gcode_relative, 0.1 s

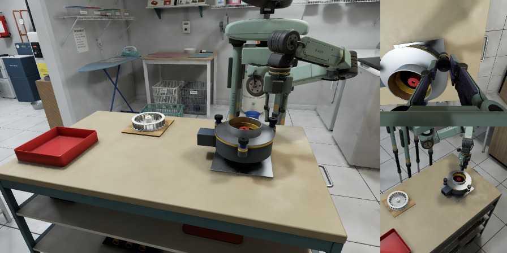R 640 42 148, 0 0 -100, 10 100 0, 27. Base. Camera 1411 -34 456, -87 -25 -42, -27 96 -3

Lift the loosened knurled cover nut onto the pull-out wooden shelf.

G91 G1 X0.0 Y0.0 Z0.0 A0.0 B0.0 C11.8 S17.2
